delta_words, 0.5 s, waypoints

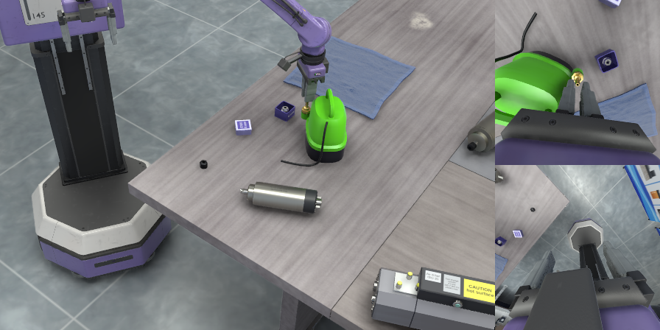R -353 852 1284, 0 100 0, -95 0 -31, 94. L 192 1130 1447, 0 100 0, -27 0 96, 15. Camera 2007, 1 70 72, 100 -2 0

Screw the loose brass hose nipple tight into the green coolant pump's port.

R right 0 L down 16 ccw 12
